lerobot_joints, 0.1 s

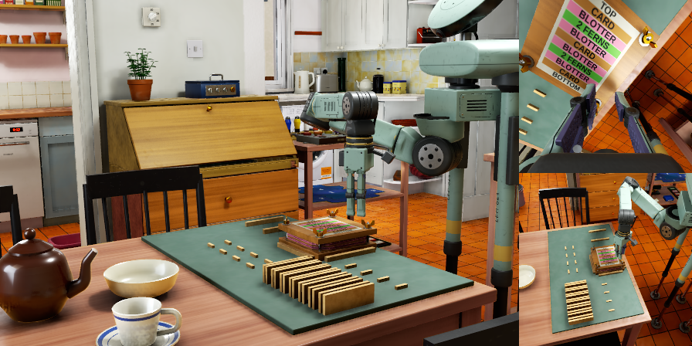R joints 42 105 -68 135 -64 93 -50, 495 155 861, 1 1 -100, -55 -84 -1, 30. Torso joints 542. Base. Camera 946 1600 1199, -14 -98 -16, -99 15 -2
{"j1.pos": 42.1, "j2.pos": 105.4, "j3.pos": -68.4, "j4.pos": 135.0, "j5.pos": -64.4, "j6.pos": 93.3, "j7.pos": -50.2, "grip.pos": 25, "t1.pos": 542.4, "forward.pos": 0.0, "left.pos": 0.0, "turn_left.pos": 0.0}

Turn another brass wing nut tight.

{"j1.pos": 50.9, "j2.pos": 97.1, "j3.pos": -64.9, "j4.pos": 135.2, "j5.pos": -67.0, "j6.pos": 101.7, "j7.pos": -82.0, "grip.pos": 23, "t1.pos": 542.5, "forward.pos": 0.1, "left.pos": 0.0, "turn_left.pos": 0.0}
